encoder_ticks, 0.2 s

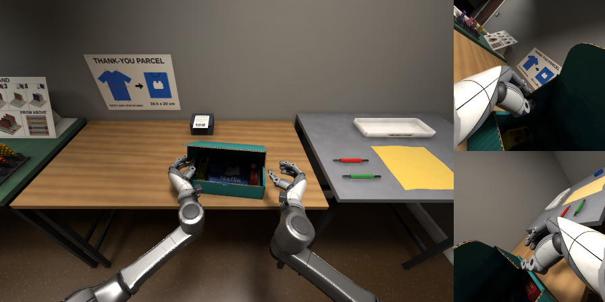R joints 7 29 -44 117 -53 -66 154, 585 -174 956, 88 42 -23, 45 -89 10, 31, tips 15 27 134, 25 74 136, 6 75 136, -11 75 131. L joints 15 19 -44 92 -70 -64 172, 661 138 930, 95 -31 -6, -32 -94 -16, 0, tips 18 -45 133, 21 -59 134, 6 -57 134, -11 -52 129. Torso joints 740. Base. Head 0 42. Camera 137 -1 1445, 74 0 -67, 0 -100 0
2122,2382,1543,3383,1449,1295,3799,31,15,27,134,25,74,136,6,75,136,-11,75,131,2215,2260,1553,3099,1254,1315,4009,0,18,-45,133,21,-59,134,6,-57,134,-11,-52,129,740,0,0,2048,2047,2525

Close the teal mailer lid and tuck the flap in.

2121,2401,1555,3414,1497,1287,3762,32,15,27,134,25,74,135,6,75,135,-11,75,131,2214,2261,1553,3100,1255,1316,4008,0,13,-73,119,21,-39,125,6,-52,131,-11,-52,129,740,0,0,2048,2047,2526
